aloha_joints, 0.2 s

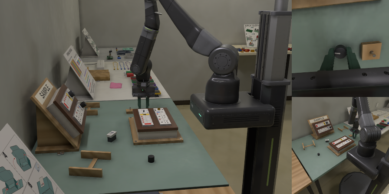R joints 27 54 106 0 20 -117, 380 -236 18, 0 1 -100, 100 0 0, 27. Torso joints 506. Base. Camera 552 1292 544, -11 -95 -29, -99 12 -1
[0.471, 0.947, 1.855, 0.008, 0.344, -2.046, 0.24, 0.506, 0.000, 0.000, 0.000]

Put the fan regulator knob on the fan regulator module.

[0.471, 0.919, 1.861, 0.008, 0.365, -2.045, 0.00, 0.506, 0.000, 0.000, 0.000]
